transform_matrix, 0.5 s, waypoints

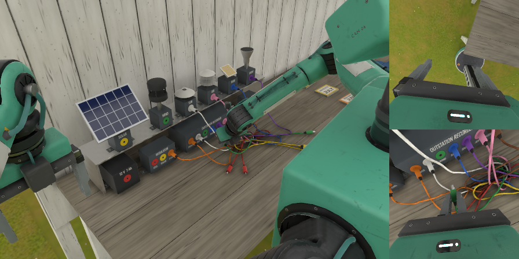R 617 -308 76, 47 -20 -86, -37 -93 1, 13. L 413 390 453, 0 0 -100, 0 -100 0, 110. Base. Camera 18 453 814, 58 -58 -57, -73 -68 -5
right matrix: 0.797 -0.374 0.475 0.617 -0.317 -0.927 -0.198 -0.308 0.514 0.007 -0.858 0.076; gripper: 0.013
left matrix: 1.000 0.001 0.004 0.413 0.001 -1.000 0.004 0.390 0.004 -0.004 -1.000 0.453; gripper: 0.110
base: 0.000 0.000 0.000

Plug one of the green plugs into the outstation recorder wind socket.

right matrix: 0.855 -0.078 0.512 0.665 -0.066 -0.997 -0.040 -0.321 0.514 0.001 -0.858 0.055; gripper: 0.000
left matrix: 1.000 0.001 0.004 0.413 0.001 -1.000 0.006 0.389 0.004 -0.006 -1.000 0.453
